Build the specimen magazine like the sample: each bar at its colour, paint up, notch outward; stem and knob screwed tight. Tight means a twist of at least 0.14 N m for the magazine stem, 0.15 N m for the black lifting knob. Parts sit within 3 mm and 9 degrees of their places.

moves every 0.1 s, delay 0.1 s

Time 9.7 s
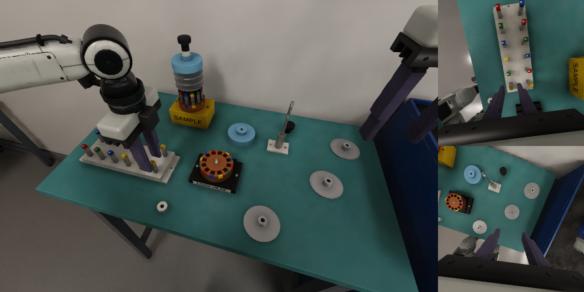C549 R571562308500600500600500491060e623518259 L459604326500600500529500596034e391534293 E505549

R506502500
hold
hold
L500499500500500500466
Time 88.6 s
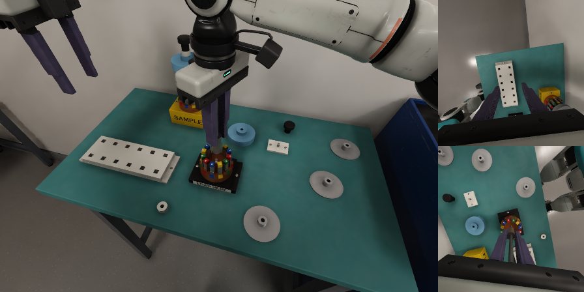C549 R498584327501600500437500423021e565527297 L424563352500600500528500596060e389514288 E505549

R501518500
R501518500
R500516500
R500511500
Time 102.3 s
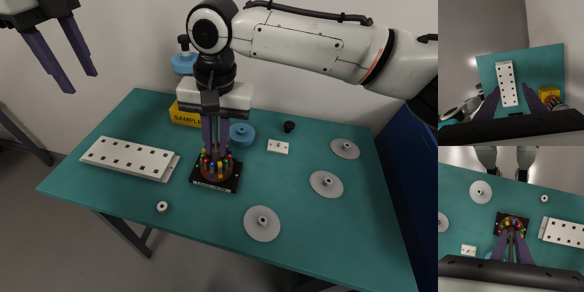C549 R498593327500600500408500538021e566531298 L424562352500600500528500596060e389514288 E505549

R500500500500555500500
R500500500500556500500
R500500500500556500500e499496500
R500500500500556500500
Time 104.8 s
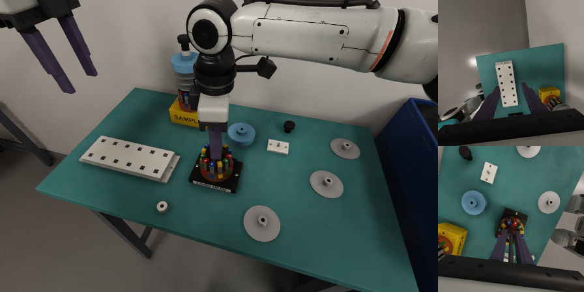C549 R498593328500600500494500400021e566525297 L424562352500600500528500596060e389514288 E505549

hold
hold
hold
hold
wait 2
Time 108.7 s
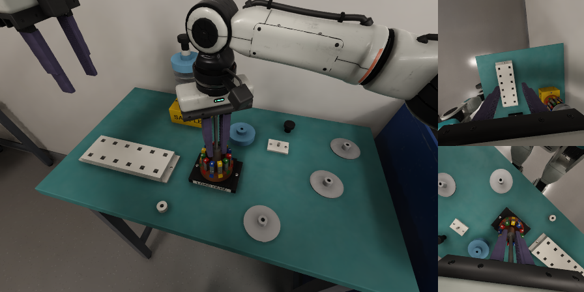C549 R498593327500600500404500471021e566531298 L424562352500600500528500596060e389514288 E505549

R500500500500524500500
R500500500500547500500
R500500500500555500500e500498500
R500500500500555500500
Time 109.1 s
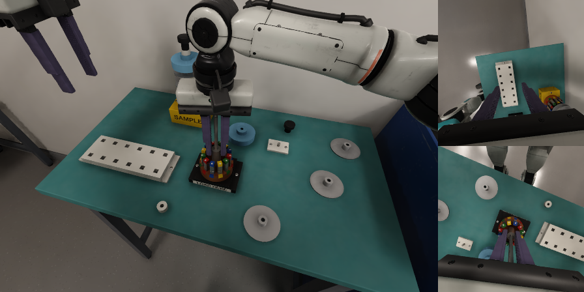C549 R498593327500600500403500526021e566531298 L424562352500600500528500596060e389514288 E505549

R500500500500555500500
R500500500500556500500e500498500
R500500500500556500500
R500500500501556500500e500497500
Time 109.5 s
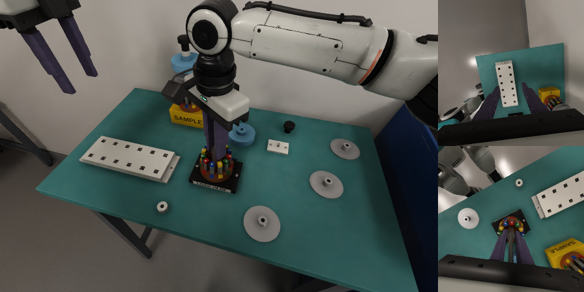C549 R498594327500600500455500589021e566531298 L424563352500600500528500596060e389514288 E505549

R500500500500555500500
R500500500500555500500e502497499
R500500500500556500500
R500500500500556500500
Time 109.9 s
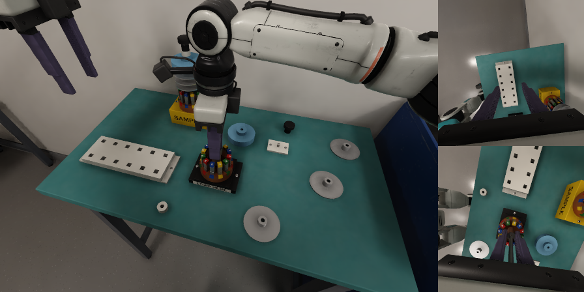C549 R498594328500600500537500593021e566530298 L424563352500600500528500596060e389514288 E505549

R500500500500555500500e502497499
R500500500500555500500
R500500499500556500500
R500500499500556500500e502496499
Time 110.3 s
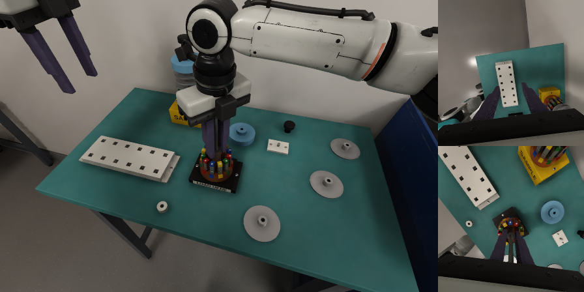C549 R498593328500600500594500535021e566529298 L424562352500600500528500596060e389514288 E505549

R500500499500556500500
R500500499500556500500
R500500499500555500500
R500500499500555500500e499496500
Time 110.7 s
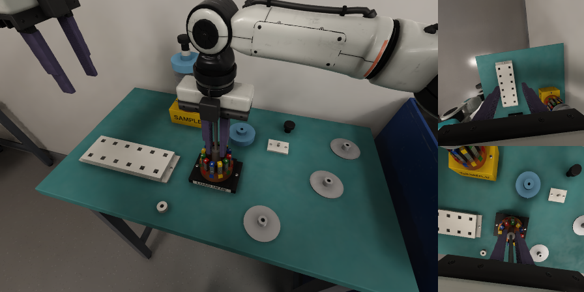C549 R498593327500600500589500454021e566528297 L424562352500600500528500596060e389514288 E505549

R500500500500556500500
R500500500500553500500
R501500500500534500500
R501500500500513500500
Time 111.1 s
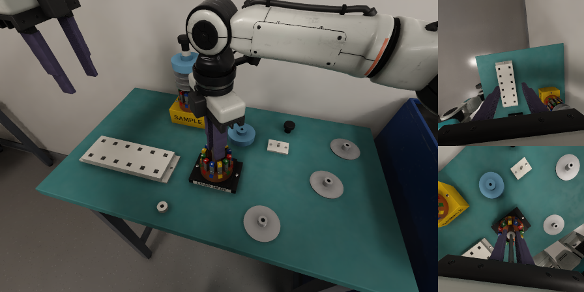C549 R498594327500600500539500408021e566527297 L424562352500600500528500596060e389514288 E505549

hold
hold
R500500500500523500500e500494499
R500500500500543500500
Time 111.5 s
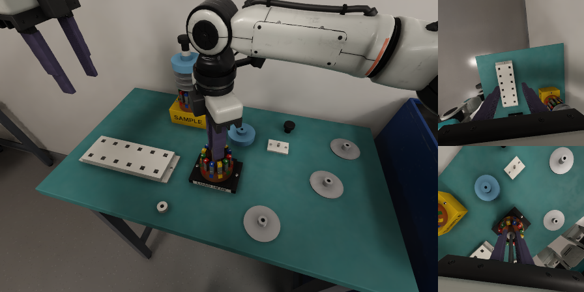C549 R498594327500600500524500403022e566526297 L424562352500600500528500596060e389514288 E505549

R500500500500533500500
hold
hold
hold
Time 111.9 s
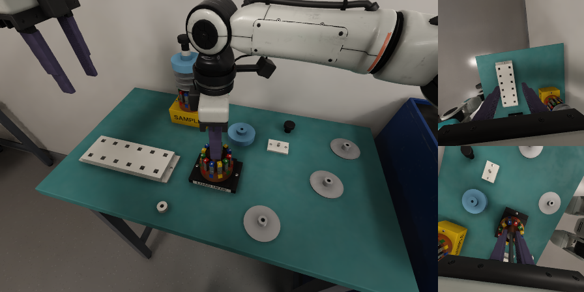C549 R498593328500600500496500400021e566525297 L424562352500600500528500596060e389514288 E505549

R500500500500501500514
R500500500500501500513
hold
hold
hold
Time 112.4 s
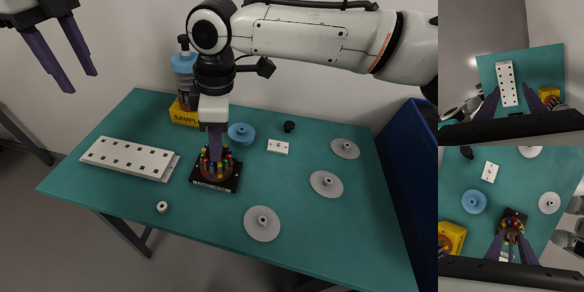C549 R498593328500600500495500400034e566525297 L424562352500600500528500596060e389514288 E505549

hold
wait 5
R500486500
R500470500
R500454500
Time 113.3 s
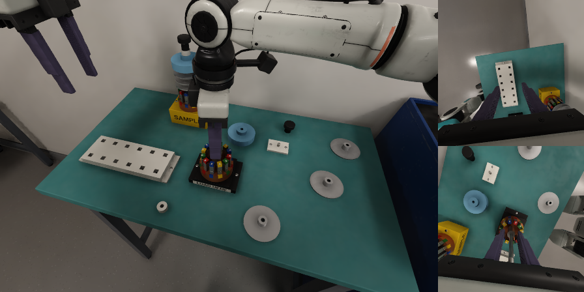C549 R498587328500600500495500400034e566523297 L424562352500600500528500596060e389514288 E505549

R500443499
R501437499e492467492
R503440495500499500503e495459487
R515464480500494500500e515468487
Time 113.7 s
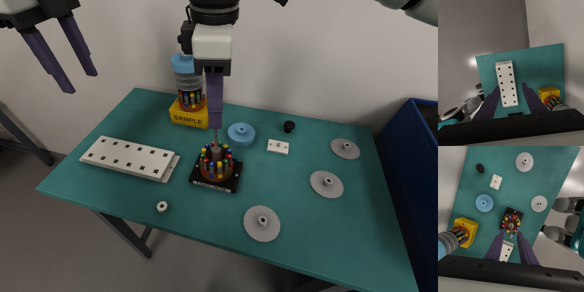C549 R498561327500600500496500400034e564508293 L424562352500600500528500596060e389514288 E505549

R528492465500489500506e538480486
R534515459500487500500e547494488
R533529459499487500500e545507491
R529537463499489500500
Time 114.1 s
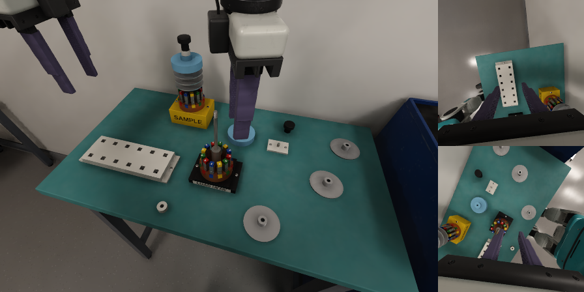C549 R511565311500600501514501401040e582505287 L424562352500600500528500596060e389514288 E505549

R525541468499490499503
R521544473498492499500
R517545478498493500500
R513545483499495500500
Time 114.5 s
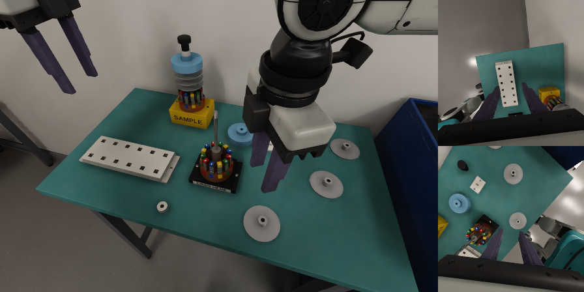C549 R520583299500600500526500404043e594514286 L424563352500600500528500596060e389514288 E505549

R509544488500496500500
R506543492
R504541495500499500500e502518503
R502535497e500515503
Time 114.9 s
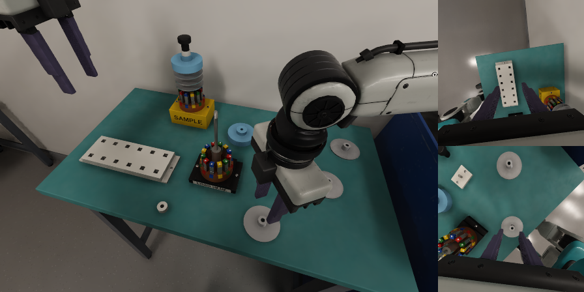C549 R523602295500600500530500405043e597523287 L424563352500600500528500596060e389514288 E505549

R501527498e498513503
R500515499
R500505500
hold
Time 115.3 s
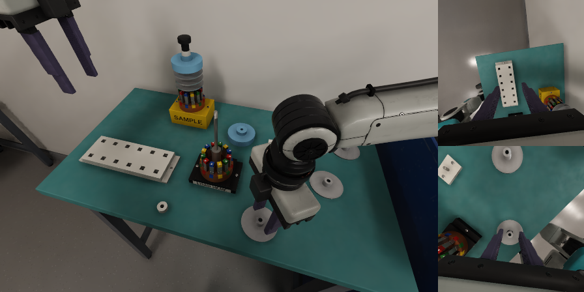C549 R523610294500600500530500405043e596527288 L424563352500600500528500596060e389514288 E505549

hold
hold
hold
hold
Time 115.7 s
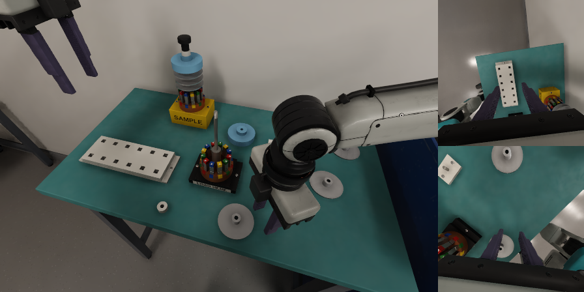C549 R523610294500600501530500405043e596527287 L424563352500600500528500596060e389514288 E505549

hold
hold
R489497502500498500500
R478493503500497500500
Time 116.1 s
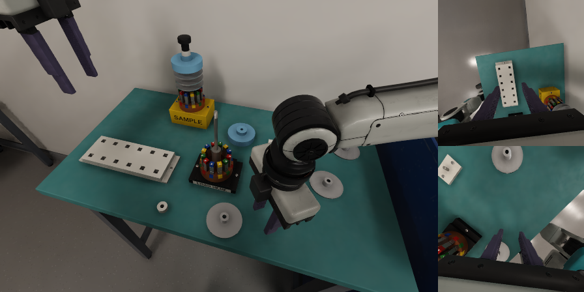C549 R521609295500600501531501405043e595526288 L424563352500600500528500596060e389514288 E505549

R469491503499496500500
R464491503500496500500
R464497503500496500500
R469504503500496500500
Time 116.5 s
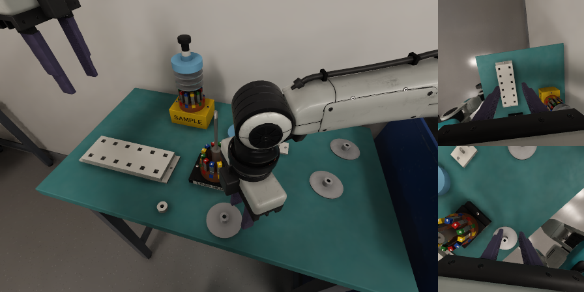C549 R507606296500600500537500407043e581526294 L424563352500600500528500596060e389514288 E505549

R482513501
R494518500e492506502
R499519500
R500516501
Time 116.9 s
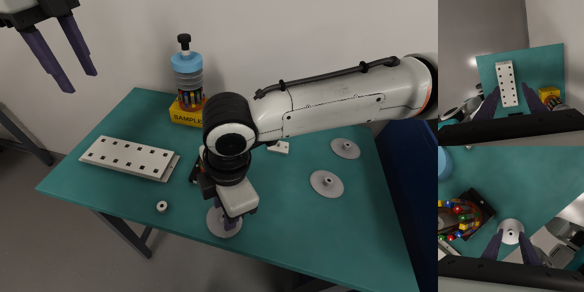C549 R502612296501600500539500408043e575528296 L424562352500600500528500596060e389514288 E505549

R500509500
R500503500
hold
R500500500500500500460
R500500500500500500460
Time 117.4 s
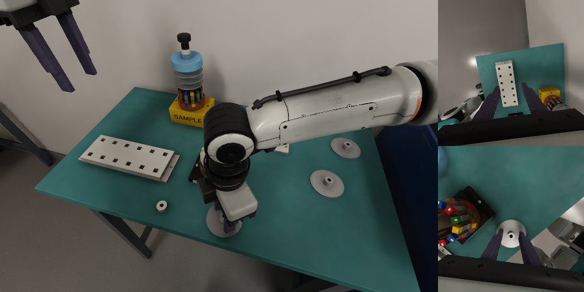C549 R502614296500600500539500408043e575529296 L424561352500600500528500596060e389514288 E505549

R500500500500500500460
R500500500500500500460
R500500500500500500480
hold
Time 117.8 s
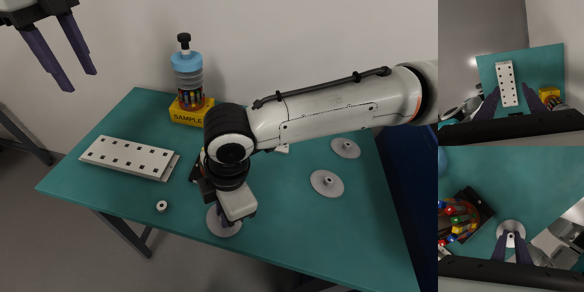C549 R502614296500600500539500408019e575529296 L424562352500600500528500596060e389514288 E505549

R500499500
R500492500
R500485500
R500482500
R500483500
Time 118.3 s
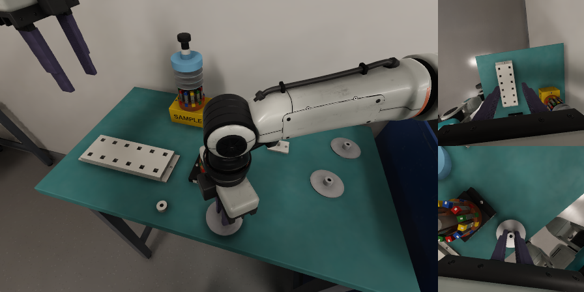C549 R502609296500600500539500408019e576527296 L424561352500600500528500596060e389514288 E505549

R501489500
hold
hold
hold
R499482500
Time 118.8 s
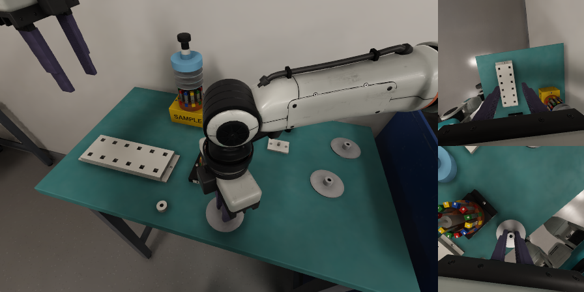C549 R502606296500600500539500408019e576525295 L424562352500600500528500596060e389514288 E505549

R499463501
R500447502
R500439504e500468493
R499435508500500499500e497466492
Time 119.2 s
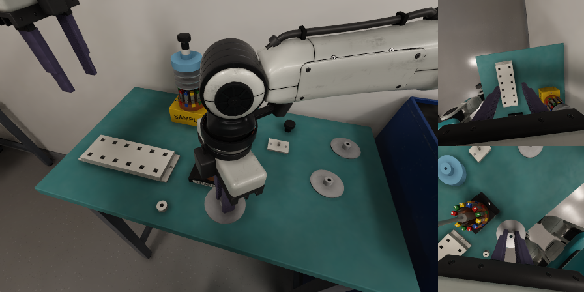C549 R502589297500600500539500408019e577515293 L424562352500600500528500596060e389514288 E505549

R498436512e492468491
R496439521500500498500
R494444531501500498500
R492461545502500497500
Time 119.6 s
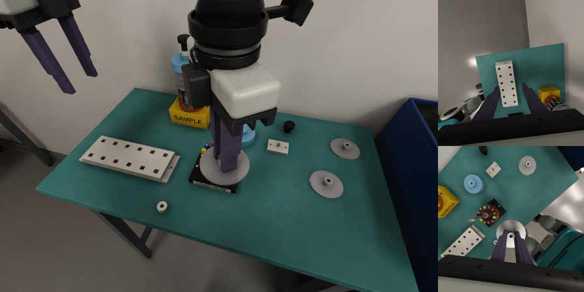C549 R501562305502600500539499408019e571504290 L424562352500600500528500596060e389514288 E505549

R492480555502500496500
R493500549502500497500
R495515535502500498500
R498519519
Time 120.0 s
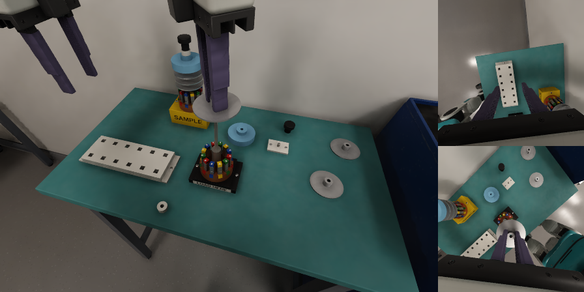C549 R498555324506600501539499408019e559505291 L424562352500600500528500596060e389514288 E505549

R500517507
R500515502
R500513500501500500500
R500508500
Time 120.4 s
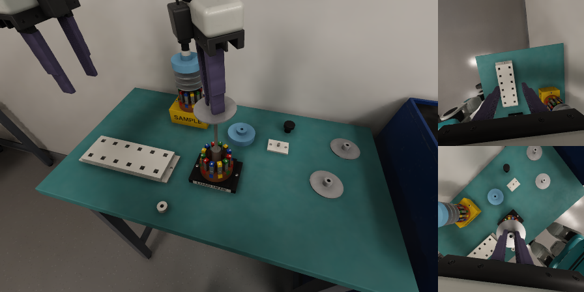C549 R497562327506600502539500408019e559508293 L424562352500600500528500596060e389514288 E505549

R500503500
hold
hold
R499503500
R499505500
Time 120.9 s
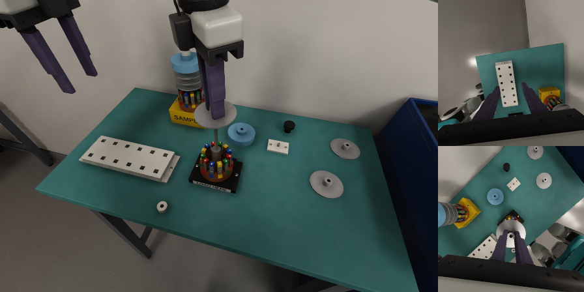C549 R497563327507600503539500408019e560508293 L424562352500600500528500596060e389514288 E505549

R499506500
R498506499e501500500
R498506499e501500500
R498505499e501501500
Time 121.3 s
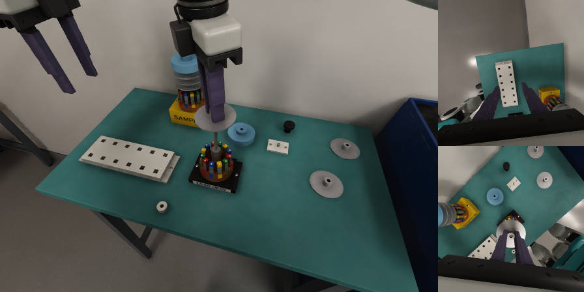C549 R497566327507600503539500408019e560509293 L424562352500600500528500596060e389514288 E505549

hold
hold
R499500499
hold
R499501499499500501500
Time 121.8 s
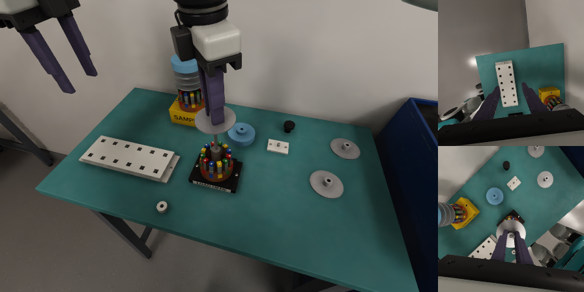C549 R497567327507600503539500408019e560509293 L424562352500600500528500596060e389514288 E505549

R499509500498500504500
R500519500497500507500
R500529500
R500536500
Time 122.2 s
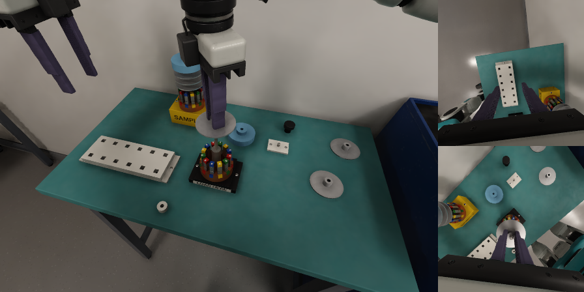C549 R498573328500600500538500408019e565514295 L424562352500600500528500596060e389514288 E505549

R500536500
R500530500
R500522500e501508502
R500514500500500500515e501505501
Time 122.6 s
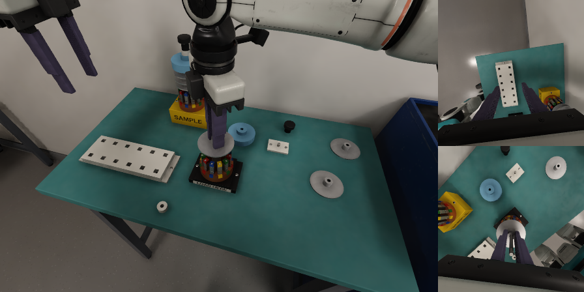C549 R498587327501600500538500408019e566521296 L424562352500600500528500596060e389514288 E505549

R500506500e501502500
Re500500500
hold
hold
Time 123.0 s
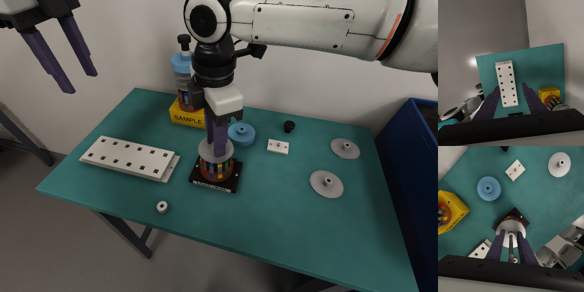C549 R498590327501600500539500408034e566521296 L424562352500600500528500596060e389514288 E505549

hold
R500487500
R500472500
R500456500
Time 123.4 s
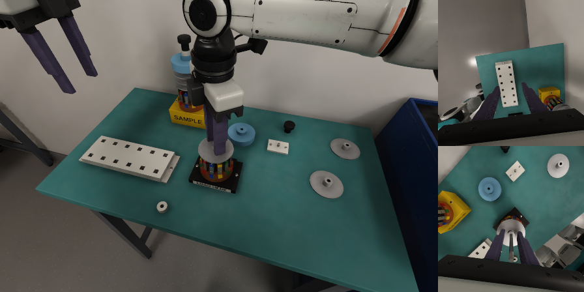C549 R498584328500600500539500408034e566519296 L424562352500600500528500596060e389514288 E505549

R500445500
R501438500e492468490
R505441499
R523460497
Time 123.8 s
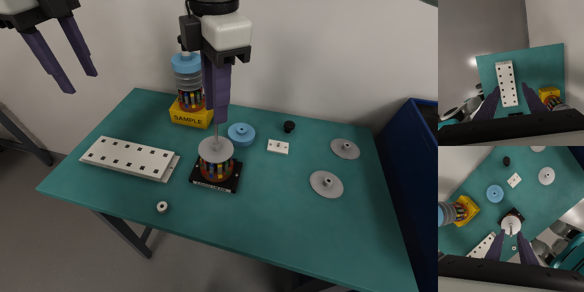C549 R498559328500600500539500408034e563506292 L424562352500600500528500596060e389514288 E505549

R542484495499500500503
R552510495
R553529495500500500505
R553536494e554519488
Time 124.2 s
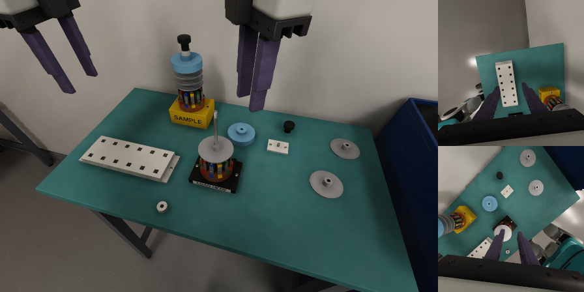C549 R519560325500600500539500408039e583509289 L424562352500600500528500596060e389514288 E505549

R553536494e550519484
R553536494e547521481
R553536494499500500503e544522478
R553536494e541521475
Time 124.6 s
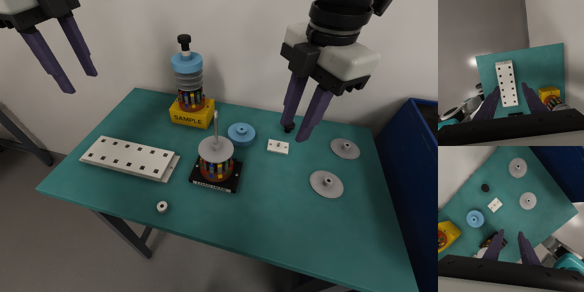C549 R542576322499600500539501408042e604518280 L424562352500600500528500596060e389514288 E505549

R552536494
R548537495
R543540495
R532542496
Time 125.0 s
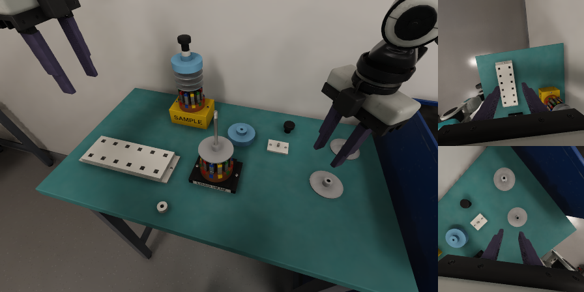C549 R563593320499600500539500408042e618528269 L424563352500600500528500596060e389514288 E505549

R520541498500500499500
R509535499
R503527500e502507498
R501514500
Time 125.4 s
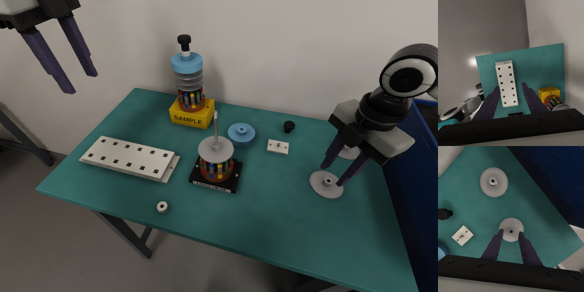C549 R569608319500600500539500408042e621534266 L424562352500600500528500596060e389514288 E505549

hold
R500500500
hold
R500501500
R499505499
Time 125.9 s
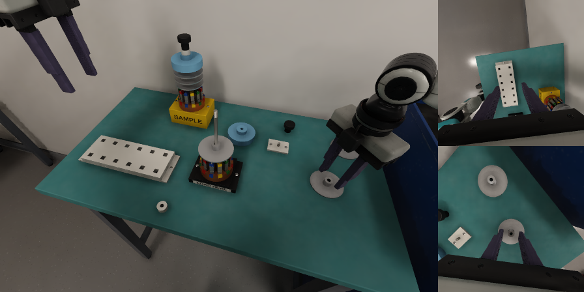C549 R569609319500600500539500408042e621534266 L424562352500600500528500596060e389514288 E505549

R499510499500500500490
R499513499
R500512500
R500508500
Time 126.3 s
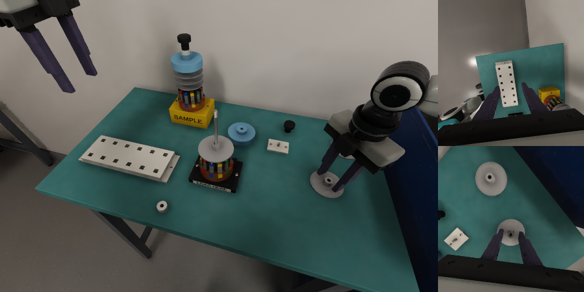C549 R568613319500600500539500408033e621536266 L424562352500600500528500596060e389514288 E505549

hold
hold
R500499500500500500468
hold
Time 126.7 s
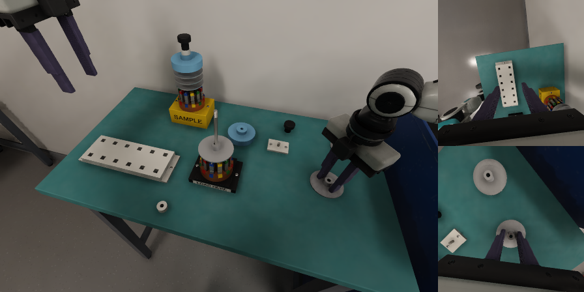C549 R568615319500600500539500408021e621536266 L424562352500600500528500596060e389514288 E505549

hold
R500500501
R500499501
R499492500
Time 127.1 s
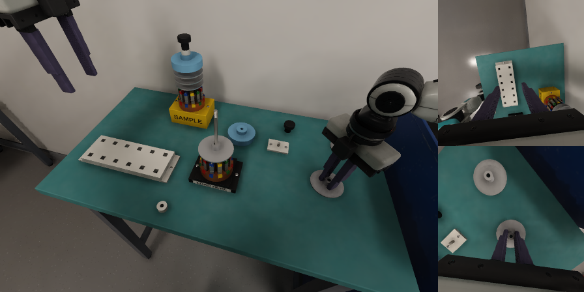C549 R569615319500600500539500408017e621536266 L424562352500600500528500596060e389514288 E505549

R500485500
R500482500
R500483500
R500489500
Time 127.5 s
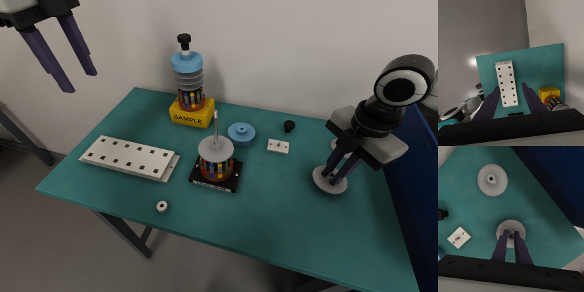C549 R568608319500600500539500408017e621534266 L424562352500600500528500596060e389514288 E505549

hold
hold
R488489501
R475478502
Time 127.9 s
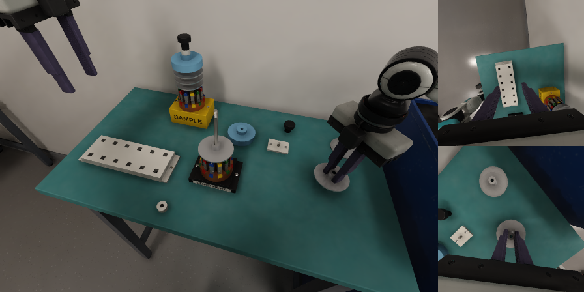C549 R566605319500600500539500408017e620533267 L424562352500600500528500596060e389514288 E505549

R463468504500500499500e479481523
R457462505500500498500
R453458506
R453459506501500499500
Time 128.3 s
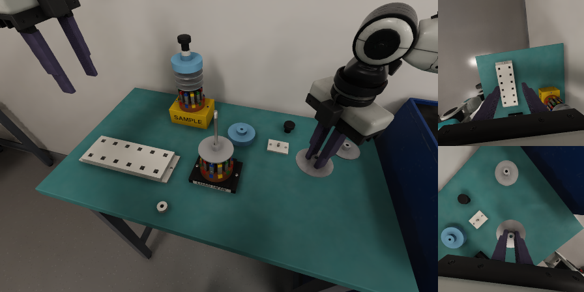C549 R549589321502600500539499408017e609524278 L424562352500600500528500596060e389514288 E505549

R453459505
R452458505501500499500
R452458506
R452459506501500499500e454472512
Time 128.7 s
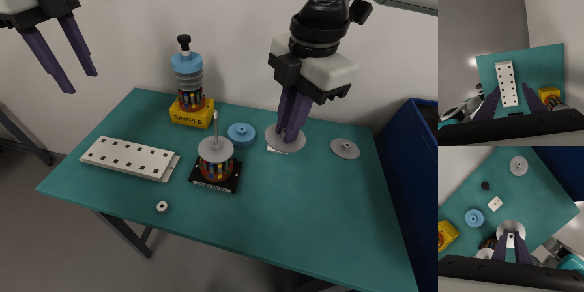C549 R528571324504600501539499408017e590515288 L424562352500600500528500596060e389514288 E505549

R453459505e452472508
R453459505501500499500
R452466505
R453476505501500499500e448480496
